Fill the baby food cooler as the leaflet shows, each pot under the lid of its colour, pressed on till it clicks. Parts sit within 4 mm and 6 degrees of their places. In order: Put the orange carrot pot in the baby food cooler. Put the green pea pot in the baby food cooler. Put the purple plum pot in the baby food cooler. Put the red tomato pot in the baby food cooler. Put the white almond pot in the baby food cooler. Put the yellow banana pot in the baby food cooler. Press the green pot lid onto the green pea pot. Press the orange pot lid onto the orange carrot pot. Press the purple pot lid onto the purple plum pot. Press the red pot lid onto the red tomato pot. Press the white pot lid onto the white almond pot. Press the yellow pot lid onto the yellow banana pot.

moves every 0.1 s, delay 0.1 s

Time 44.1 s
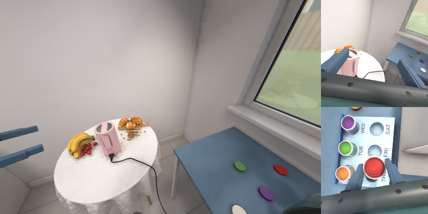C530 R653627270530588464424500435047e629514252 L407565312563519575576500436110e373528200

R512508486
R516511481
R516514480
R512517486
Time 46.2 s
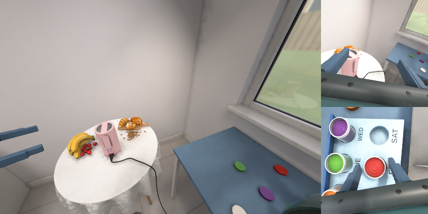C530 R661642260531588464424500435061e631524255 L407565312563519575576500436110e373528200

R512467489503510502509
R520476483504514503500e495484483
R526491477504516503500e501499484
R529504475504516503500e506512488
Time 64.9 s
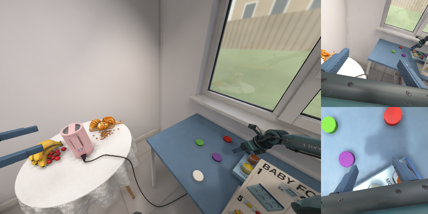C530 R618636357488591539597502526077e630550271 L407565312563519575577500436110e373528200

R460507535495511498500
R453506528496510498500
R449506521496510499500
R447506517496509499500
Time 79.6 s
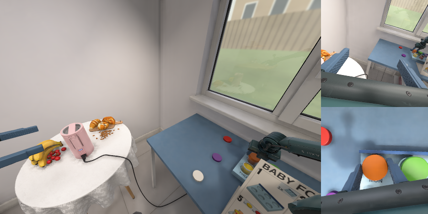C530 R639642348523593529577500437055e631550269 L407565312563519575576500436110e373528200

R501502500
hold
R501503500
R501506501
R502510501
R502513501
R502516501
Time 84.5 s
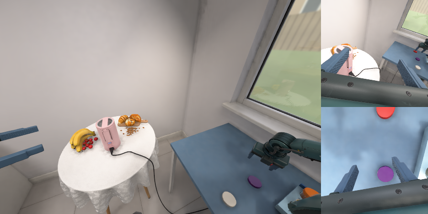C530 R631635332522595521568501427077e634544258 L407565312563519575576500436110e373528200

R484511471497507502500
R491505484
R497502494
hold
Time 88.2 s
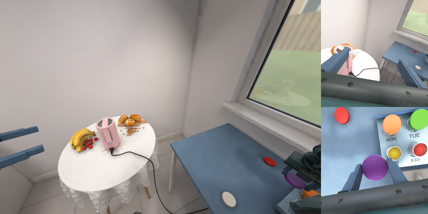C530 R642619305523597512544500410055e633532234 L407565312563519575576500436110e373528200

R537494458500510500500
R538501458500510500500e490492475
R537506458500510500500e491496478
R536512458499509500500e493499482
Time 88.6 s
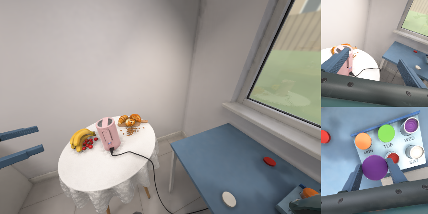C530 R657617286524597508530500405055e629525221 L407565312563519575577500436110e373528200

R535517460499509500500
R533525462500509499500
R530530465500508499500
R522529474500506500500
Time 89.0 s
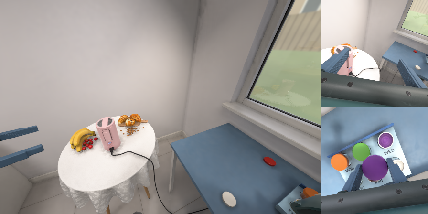C530 R672626269525597505518500402055e627526216 L407565312563519575576500436110e373528200

R515525483500505500500e504513503
R507514492
hold
R500500500
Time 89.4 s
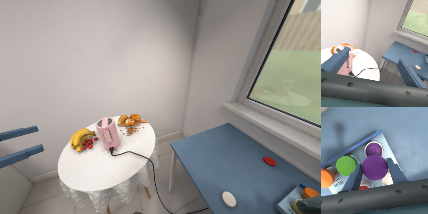C530 R677634263525597503512500401055e629531217 L407565312563519575576500436110e373528200

hold
hold
R506501501
R513503501
R517506501
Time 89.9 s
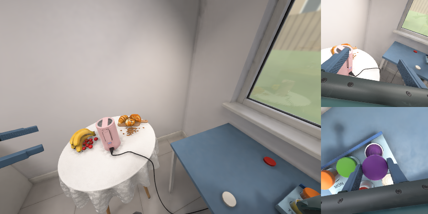C530 R679635263526597503512500401055e629531218 L407565312563519575576500436110e373528200

R518508501
R514508501
R508508501
R503509500
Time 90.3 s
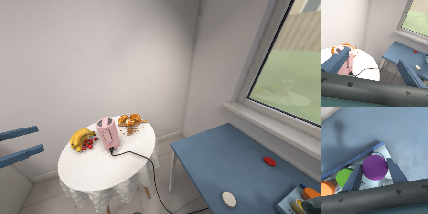C530 R685638264525597503512500401055e631536221 L407565312563519575576500436110e373528200

R500510500
R500509500
R500507500
R500505500
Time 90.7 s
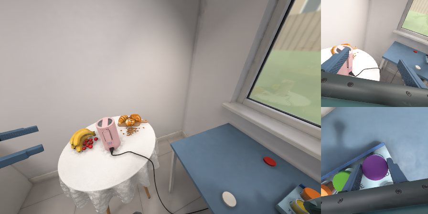C530 R686642264526597503512500401055e632537223 L407565312563519575576500436110e373528200

hold
hold
hold
R500505500e500505499
R501509500
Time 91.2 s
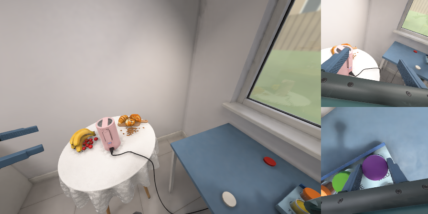C530 R686642264526597503512500401055e632538224 L407565312563519575576500436110e373528200

R501513500
R501516500
R501515500
hold
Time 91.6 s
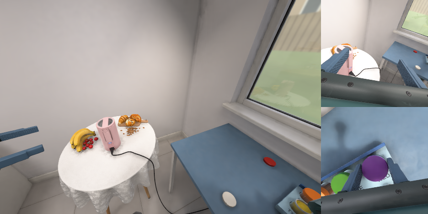C530 R687644264526596504512501401055e633540224 L407565312563519575576500436110e374528200

hold
hold
R500505500
R500502500500500500512
R500501500
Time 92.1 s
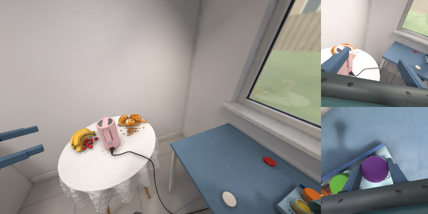C530 R687644264526596503512500401055e633540224 L407565312563519575576500436110e373528200

hold
hold
R500498501
R500489501
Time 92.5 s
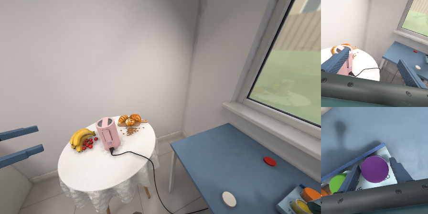C530 R686644264526596503512500401067e632539224 L407565312563519575576500436110e373528200

R499479504500500499500
R497475520500499497500
R495477539500499495510e502492511
R492484551500499495500
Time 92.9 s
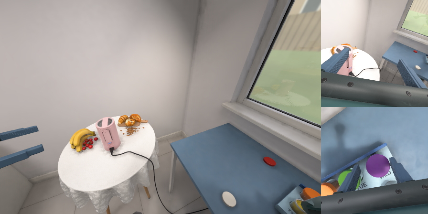C530 R686637267528596504512500401067e632535224 L407565312563519575577500436110e373528200

R491489553501499495500
R490493554501498496500
R489496555501498496500
R489499556500499495500
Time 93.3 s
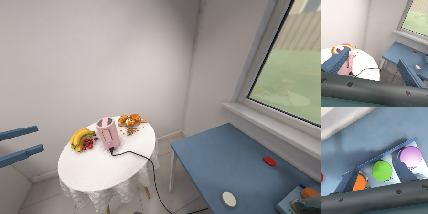C530 R682631289535594505514500401077e634535234 L407565312563519575576500436110e373528200

R488500556500499495500
R487502555501499496500
R487503554501499496500
R487506554501499496500
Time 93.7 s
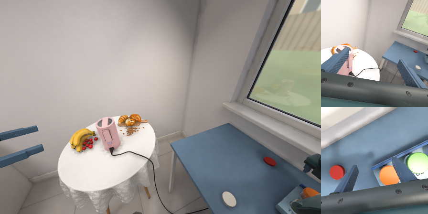C530 R677631313540591506516500401077e635541249 L407565312563519575577500436110e373528200

R486509554501499496500
R486512552501499495500
R486515550501499496500e484519547
R489516541500499497500
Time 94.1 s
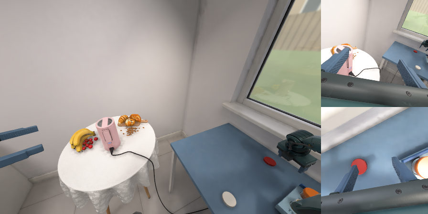C530 R671635336546589508517500401077e631549268 L407565312563519575577500436110e373528200

R493513530500499497500
R496510514
hold
hold
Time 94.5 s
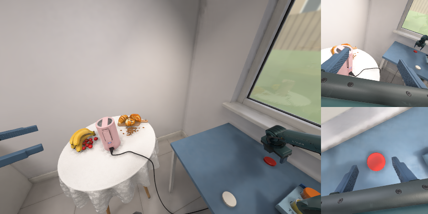C530 R667640349549587508518499402077e625555282 L407564312563519575576500436110e373527200

hold
hold
R503507500
R506515500501500500500
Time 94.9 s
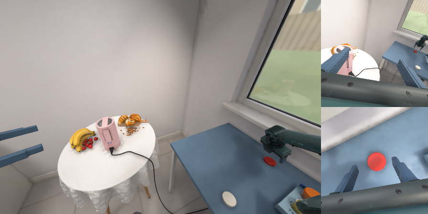C530 R667640349549587508518499402077e625555282 L407564312563519575576500436110e373527200

R508523500
R508526500
R505525500
R502520500500499500460
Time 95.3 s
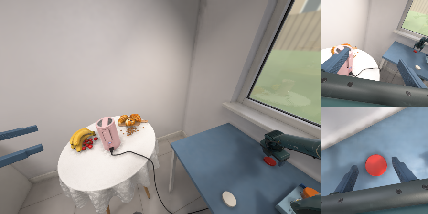C530 R670649349549587509518500402077e622560285 L407564312563519575576500436110e373527200

R501513500500499500460
R500506500500500500460
R500502500500500500460
R500500500500500500490
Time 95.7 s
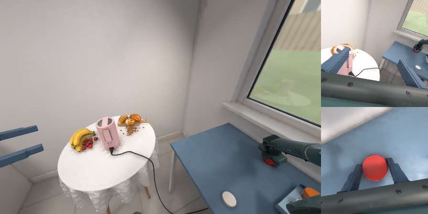C530 R671655349549587509519500402056e619564288 L407564312563519575576500436110e373527200

R500500500500500500490
R500500500500500500490
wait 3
R500491500500499500500
R500481500501497500500
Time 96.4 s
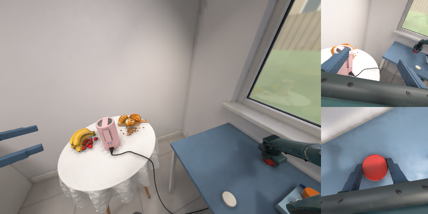C530 R671654349549587509519500402055e619564288 L407564312563519575576500436110e373527200

R498477501501491500500
R494479503500485500500
R490482504500482500500
R488485504500481501500
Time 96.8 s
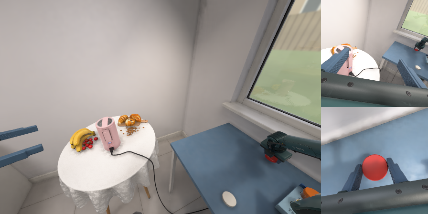C530 R669645350547587517534500406055e624557282 L407564312563519575576500436110e373527200

R486487504500481501500
R485489504500481500500
R483491504500481500500
R482492504500481500500
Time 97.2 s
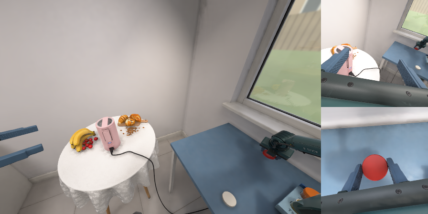C530 R663640352540587529559500419055e629552274 L407564312563519575576500436110e373527200

R481493504501481500500
R481494504500481501500
R480495504500481501500
R479495504500481500500
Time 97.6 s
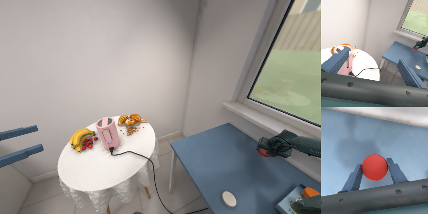C530 R655637354530587539579500439055e631550269 L407564312563519575576500436110e373527200

R478495503500481500500
R477496504500481501500
R476497504500481501500
R475497503500481500500
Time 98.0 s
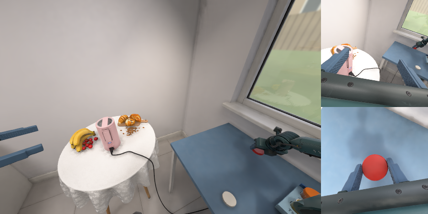C530 R645635355518587546593500464055e632548266 L407564312563519575576500436110e373527200

R474497503501481500500
R473497504501481500500
R472498503500480500500
R470499503500480501500
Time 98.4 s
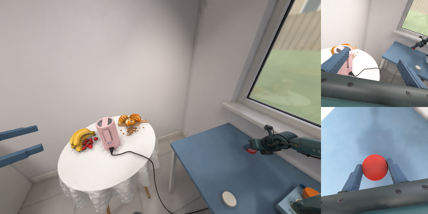C530 R634634357505587550600500491055e632548265 L407564312563519575576500436110e373527200

R469499504500481501500
R468499504500481500500
R472499503500484500500
R478500502500489500500
